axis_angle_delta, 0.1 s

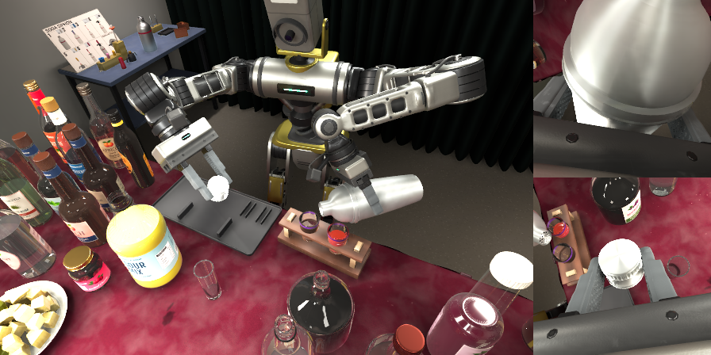R 603 -8 271, 24 63 -74, 94 -35 0, 38. L 426 265 122, 18 53 -83, -74 -48 -47, 85. Base. Camera 965 272 694, -66 -31 -68, -35 93 -9

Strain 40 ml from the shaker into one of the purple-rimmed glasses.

right position: 0.0 0.0 0.0; gripper: 2.9
left position: -0.2 -1.2 0.4; rotation: 0.82 0.58 0.00 4.5; gripper: 7.5
base: 0.0 0.0 0.0
